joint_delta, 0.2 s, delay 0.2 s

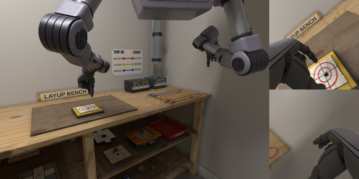R joints -24 12 139 -31 -81 52, 329 -401 293, 20 -20 -96, 65 -71 28, 96, tips 15 -12 123, 26 105 124, 5 106 125, -16 106 122, -40 102 103. L joints -47 18 126 -18 -52 55, 227 373 131, 1 0 -100, -87 -50 -1, 33, tips 15 -13 125, 23 -79 126, 5 -44 72, -11 -40 64, -27 -37 58. Torso joints 751. Base. Camera -588 186 338, 97 -8 -23, -9 -100 0

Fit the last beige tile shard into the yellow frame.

L460472549482492484499t500500500i500500500m500501501r500500501l500500501 B500500500
